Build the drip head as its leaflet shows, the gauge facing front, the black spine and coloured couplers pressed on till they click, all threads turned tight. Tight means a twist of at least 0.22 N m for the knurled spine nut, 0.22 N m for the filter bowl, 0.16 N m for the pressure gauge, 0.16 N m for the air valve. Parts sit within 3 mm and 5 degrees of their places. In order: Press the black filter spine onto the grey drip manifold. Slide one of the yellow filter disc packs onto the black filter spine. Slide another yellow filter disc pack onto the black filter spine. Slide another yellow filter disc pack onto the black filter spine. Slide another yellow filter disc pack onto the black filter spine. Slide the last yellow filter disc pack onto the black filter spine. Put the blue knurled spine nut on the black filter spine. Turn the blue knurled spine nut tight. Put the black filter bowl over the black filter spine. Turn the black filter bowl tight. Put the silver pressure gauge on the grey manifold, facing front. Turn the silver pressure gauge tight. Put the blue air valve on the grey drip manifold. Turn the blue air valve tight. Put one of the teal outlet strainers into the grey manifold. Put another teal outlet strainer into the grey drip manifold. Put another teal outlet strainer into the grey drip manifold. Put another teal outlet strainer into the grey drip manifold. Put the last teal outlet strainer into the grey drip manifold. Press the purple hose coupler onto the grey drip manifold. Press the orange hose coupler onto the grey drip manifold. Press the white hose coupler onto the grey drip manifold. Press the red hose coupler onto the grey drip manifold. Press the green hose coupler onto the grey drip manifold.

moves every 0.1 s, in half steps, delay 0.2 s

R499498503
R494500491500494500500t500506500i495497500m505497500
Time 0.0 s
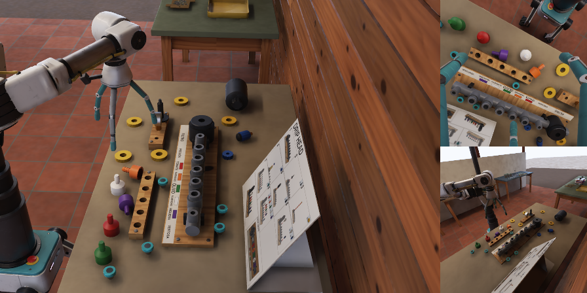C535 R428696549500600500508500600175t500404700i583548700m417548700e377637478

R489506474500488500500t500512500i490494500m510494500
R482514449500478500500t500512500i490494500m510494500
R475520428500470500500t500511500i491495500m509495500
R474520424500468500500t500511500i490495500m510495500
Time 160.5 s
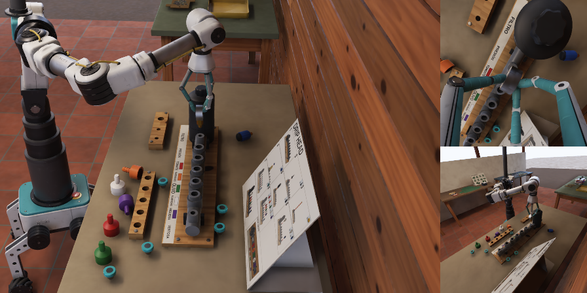C535 R483716606499600500600501497014t500480698i505509696m496509696e411667560

hold
hold
R499504503501500502500
R500512504500500504500
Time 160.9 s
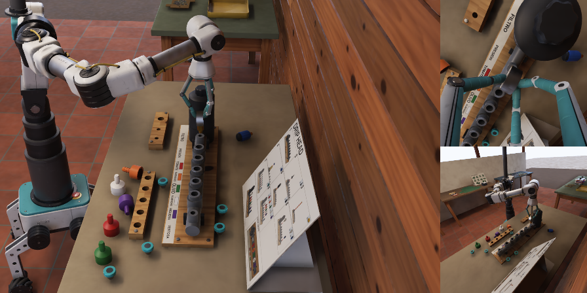C535 R483718606500600500600500497014t500480698i505509696m496509696e410667560

R500522504i484481490
R499526503
R496518502
hold
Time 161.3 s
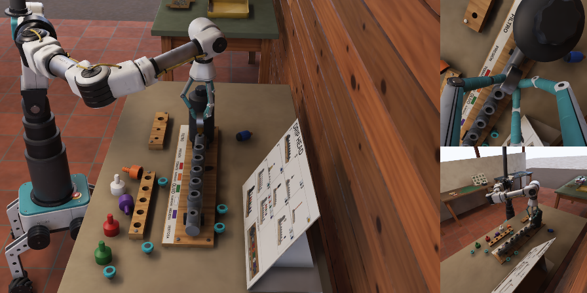C535 R484721606498600500600502497014t500480698i505508696m496509696e411668560

Rm516481490
hold
hold
R498502501500514500500
R497502499500532500500
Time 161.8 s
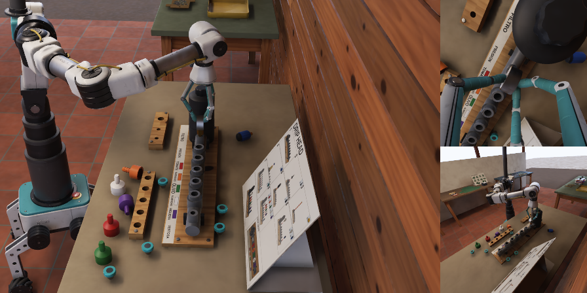C535 R483723606498600500600502497014t500480698i505508696m496509696e411668560

R497502497500558500500
R497502497500580500500
R494502496500602500500e493498494
R493502494500620500500
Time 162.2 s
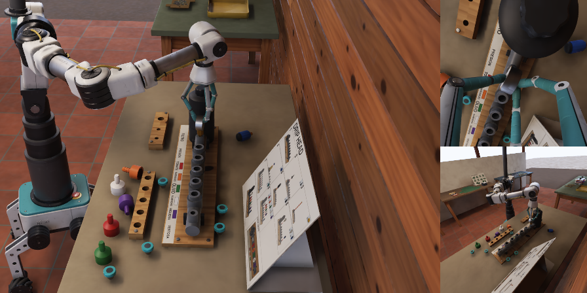C535 R483723606498600501594502467014t500479698i505508696m496509696e411669560

R491502495500630500500
R490502497500632500500t500525492i484480490m515480491
R488502498500632500500
R489502500500634500500
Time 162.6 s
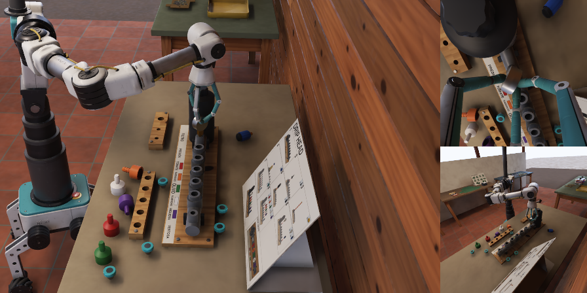C535 R483723605499600503545503411014t500480698i505508696m496509696e409668558

R488502503500634500500
R489502505500634500500e490498491
R490502506500634500500e493496494
R491502506500634500500e497498497
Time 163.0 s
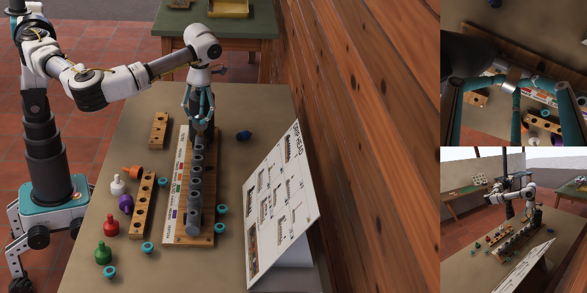C535 R481723605501600503466503406014t500479698i506508696m497508696e406669556

R492502507501634502500e500500500
R493502509501632502500
R495502509500632500500m513480491
R497502510498634501500
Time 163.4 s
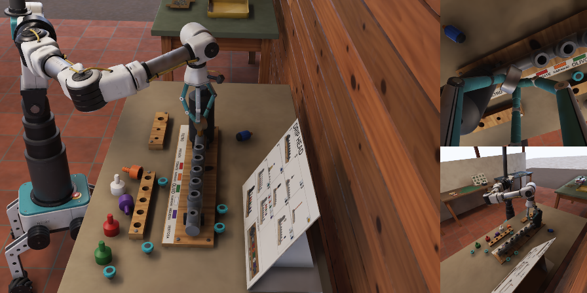C535 R480723606503600502404503471014t500479698i506508696m497508696e406668556

R497502510498634501500
R499502509501634502500
R501502508500634500500e513496510
R503502507500634500500
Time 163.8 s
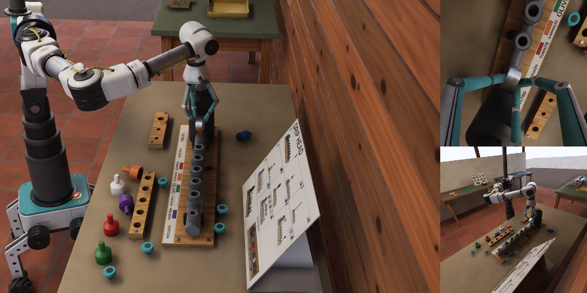C535 R480723607503600499414503551014t500479699i506508696m496508696e407669557

R505502507500634500500
R504502505500634500500
R505502502501634502500
R505502502501630502500
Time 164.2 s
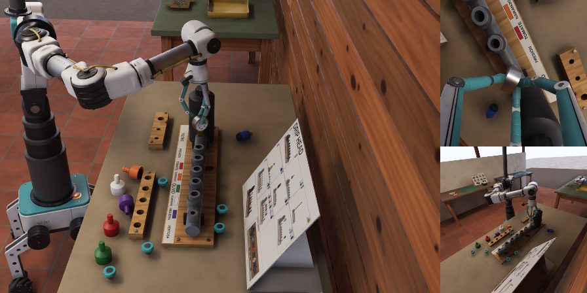C535 R481723608502600498469503595014t500479699i506508696m496508696e409668559

R504502500501612502500e507498506
R502502499500590500500m512479491
R500502500500556500500
hold
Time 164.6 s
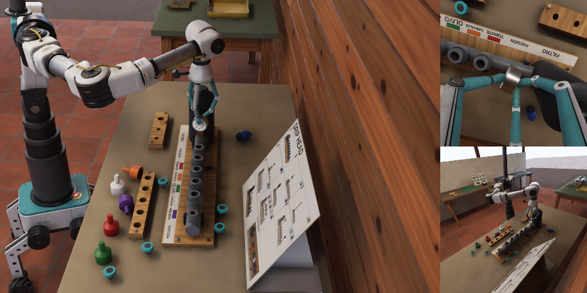C535 R482723608499600498538503592014t500479699i506508696m496508696e411668560

hold
R496500500500502500500
hold
Rt500520494i488487493m511488494
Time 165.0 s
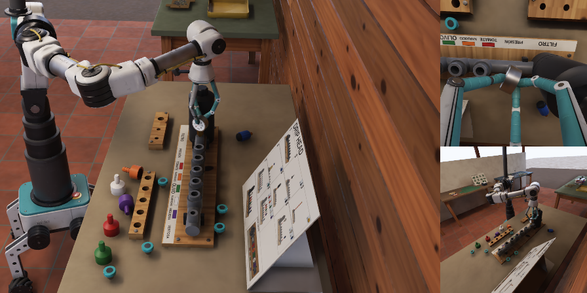C535 R483723608499600498548503587015t500479699i506508696m496509696e411668560

Rt500507498i496495498m503494498
R496496502t500499500i501500500m499500500
R496486502t500498500i501500500m499500500
R496474500500498500500t500498500i502500500m499500500
R493468494500486500500t500498500i502500500m498500500
R492472490500468500500t500495500i508503501m492502501
R492482490501444502500i514504502m484504502
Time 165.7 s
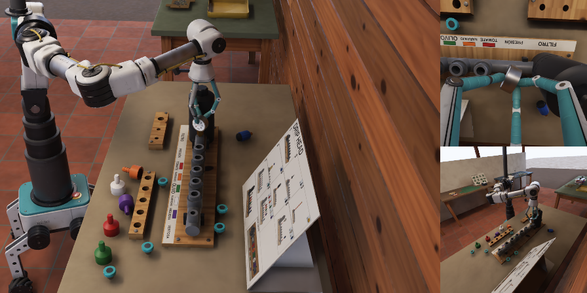C535 R482720608499600498546503589021t500476699i508510696m494511696e411667560

R493490494503420501500t500498501i516503503m482504503
R496496500503396501500t500501501i509502502m486502502
R497498503503380501500i503500501m496500501
R499498503502370499500i499499500m501499500e497498497
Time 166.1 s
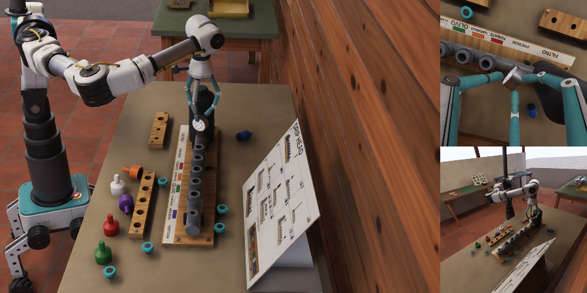C535 R482718606499600499503501600044t500472700i524514699m475514699e410667559

R498498501502366499500m503499500
R496496502502366499500
R496496502502366499500m501500500
R497496503502366499500
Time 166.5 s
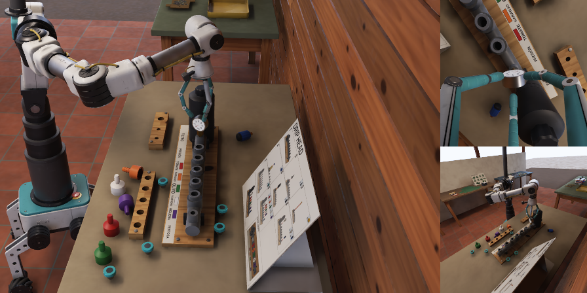C535 R482718606500600499436500577042t500473700i523513699m476513699e409667559

R496498502502366499500
R496498502500366500500
R498498501500366500500e500496500
R499496503500366500500
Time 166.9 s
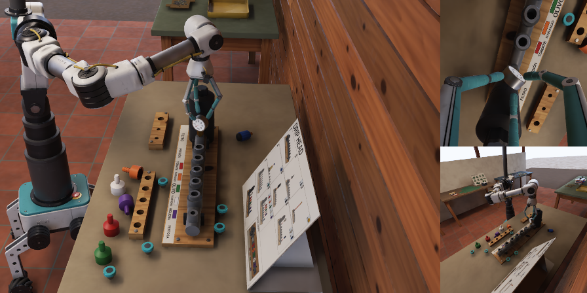C535 R482718606500600500400500494041t500473700i523513699m477513699e409667559

R499496503500366500500
R496496502500364500500
R496498502500364500500
R496496502502366499500
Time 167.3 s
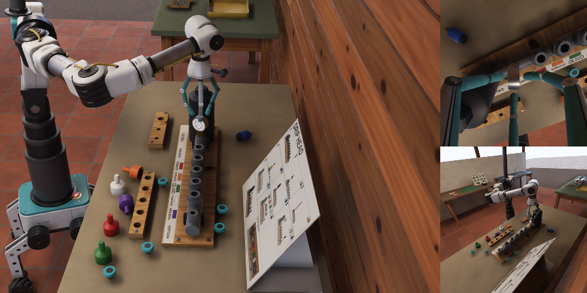C535 R482718606499600500438500422041t500473700i523513699m477513699e410667559

R496498502502366499500
R498498501500366500500e500498500
R498496501499366498500
R497496503499366498500
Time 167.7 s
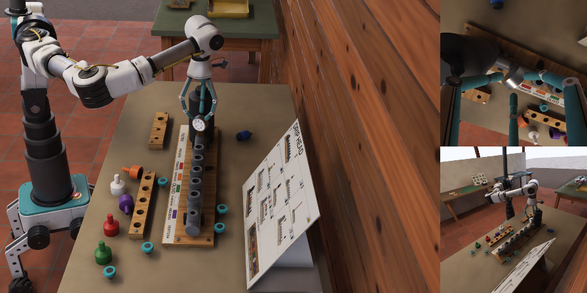C535 R482718606499600500506500400041t500473700i523513699m477513699e409667559

R496496502500366500500
R496498502500366500500
R498498501500370500500
R494498496500386500500e493498494
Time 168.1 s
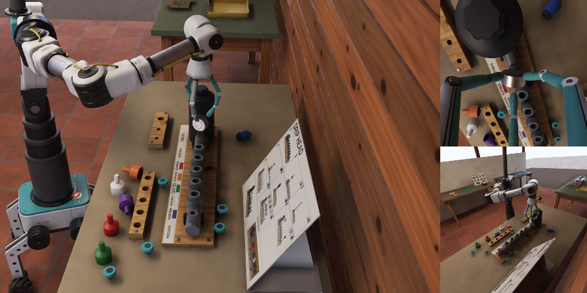C535 R482718606500600500584500446041t500473700i523513699m477513699e409667559

R493502492500410500500
R493514492500444500500
R494526496
R496524500
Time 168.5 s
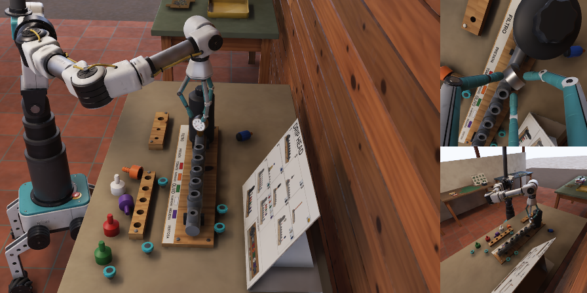C535 R481719605500600500600500503041t500473700i523513699m477513699e408667558

hold
hold
hold
R498496501500502500500t500503500i498499500m502499500
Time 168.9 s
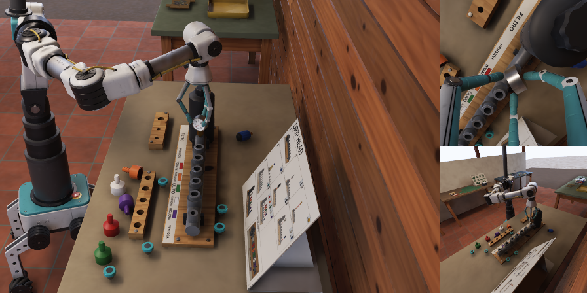C535 R481722605500600500600500506041t500473700i523513699m477513699e408668557

R498496501500504500500t500506500i493496500m507496500
R497496503500506500500i492495500m504498500
R497496503500514500500t500506500i496498500m504498500
R496498502500530500500t500502500i499499500m501500500
R494498502500552500500t500510496i488493495m512493496
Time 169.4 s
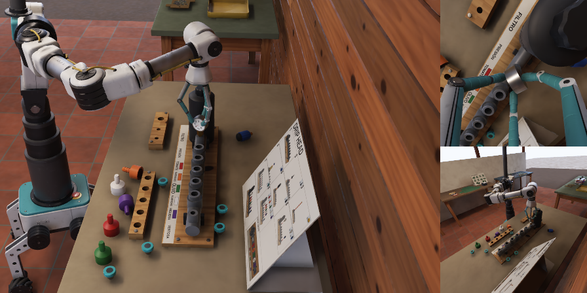C535 R481722605500600500600500502031t500478700i519511700m482511699e408668557

R495498504500584500500t500517493i478487491m521488492
R494498507500610500500t500511496i485491495m512493496
R495496509500626500500t500511497i482490494m512496496
R495496509500632500500t500512496i479488492m513496495e500496500
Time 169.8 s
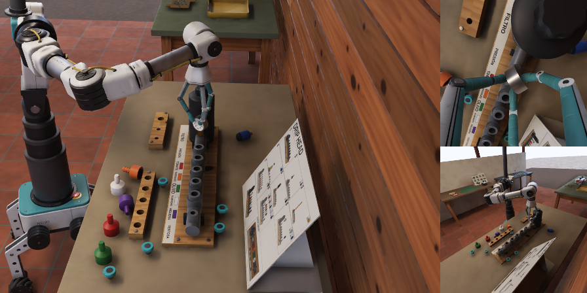C535 R481723605500600500594500466021t500483697i518511699m489503697e408669557

R497496510500634500500t500513496i478487491m515495494
R499496507500636500500
R500496506498636501500i478485491m514498495
R500496506498636501500m513500496
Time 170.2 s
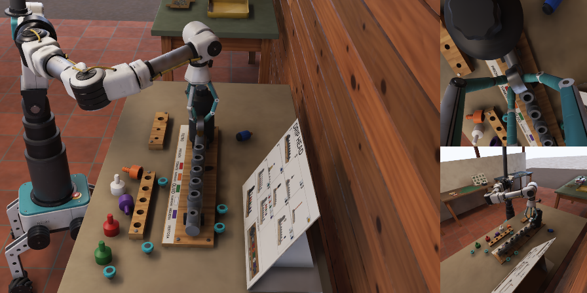C535 R480723607500600500539500408019t500485697i518512699m490500696e408668558

R502496506500634500500t500513495i477484490m515500495
R503496503500634500500t500515495i474482489m518498494
R503496503500636500500t500512496i478484491m513501496e503496503
R503496501500636500500t500514495i475482489m516500494
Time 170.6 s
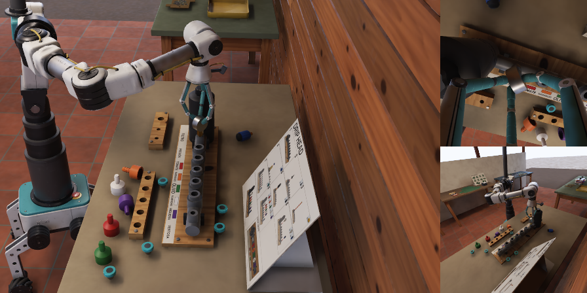C535 R481723608500600500458500409018t500485697i518512699m490500696e409669559

R504496498500636500500t500516494i472480487m519498493
R504496498500634500500t500518493i469479485m522497491
R503496497498634501500
R500496496498634501500
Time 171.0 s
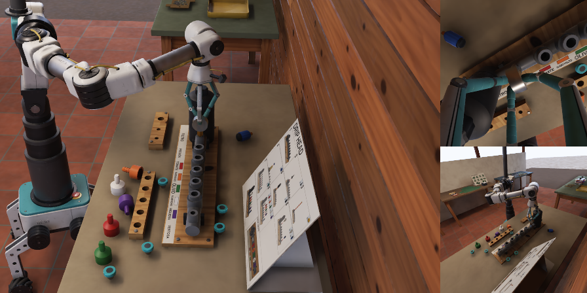C535 R482723608500600501404500471017t500486697i518511699m491500696e410668559

R498496496500634500500i470478486m522498492e500498500
R498496494500636500500
R496496495500636500500
R495496493500634500500t500517494i471478486m522500492
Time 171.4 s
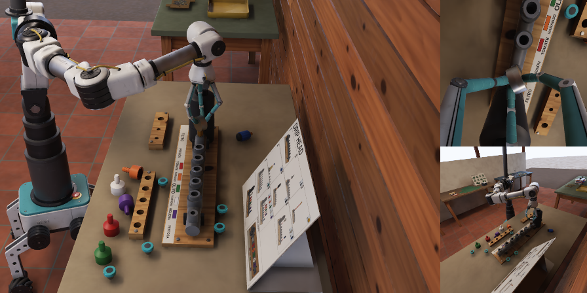C535 R483723607500600500414500552017t500487696i518512699m491499696e410668559

R493496494500634500500
R491496495500634500500
R490496497500634500500e493496494
R490496497500632500500i471477486m523501492
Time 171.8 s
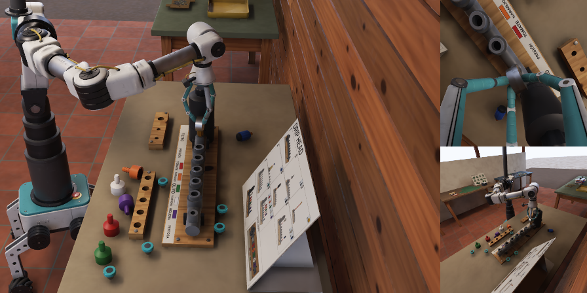C535 R483723605500600500492500600016t500487696i518512699m491500696e409669559

R491494499500614500500
R492496501500590500500
R493496503498556501500
hold
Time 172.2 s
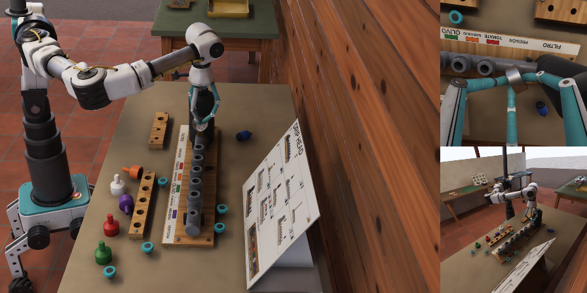C535 R483723605500600500560500580016t500487696i519511699m492500696e408668558

Rt500516495m523502492
hold
hold
R495494504t500508497i484488494m511500496
